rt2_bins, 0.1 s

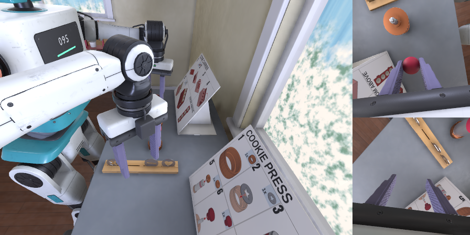R 422 -265 1015, 0 0 -100, 71 70 0, 75. L 410 88 986, 0 1 -100, -99 11 0, 40. Base. Camera 500 -526 1368, 1 79 -61, 100 4 6

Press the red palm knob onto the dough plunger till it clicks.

0 128 128 128 128 128 128 106 130 112 138 128 128 121 254 128 128 128
